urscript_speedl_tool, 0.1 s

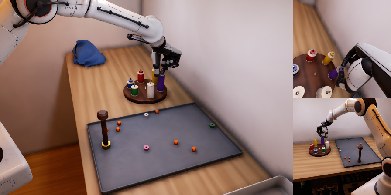R 78 492 998, 1 100 3, 54 -3 84, 6, tips 24 47 154, 26 83 156, 9 64 89, -15 61 80, -31 60 72. Base. Camera 603, 0 53 85, 100 -1 0

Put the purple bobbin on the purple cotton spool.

speedl(in_tool([-0.003, -0.002, 0.004, 0.00, 0.00, 0.00]), a=5)
rq_move(255)
set_thumb([-0.002, -0.026, 0.011])
set_index([-0.001, 0.024, 0.014])
set_middle([0.000, 0.000, 0.000])
set_ring([0.000, 0.000, 0.000])
set_little([0.000, 0.000, 0.000])
set_base([0.000, 0.000, 0.00])
